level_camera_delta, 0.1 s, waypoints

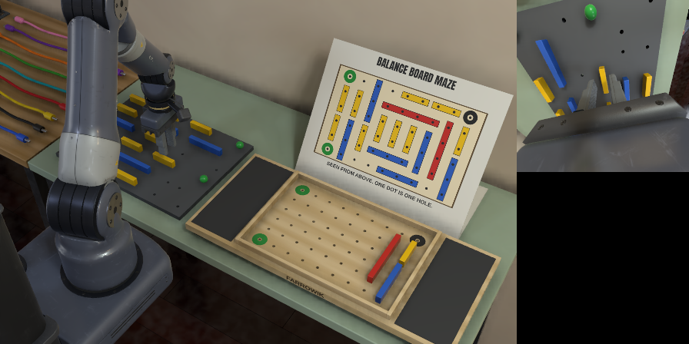R -244 1052 1229, 0 100 -1, -47 -1 -88, 26. Base. Camera 1130, -1 68 73, 100 2 0

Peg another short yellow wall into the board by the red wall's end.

R485517511500512500500 B500500500
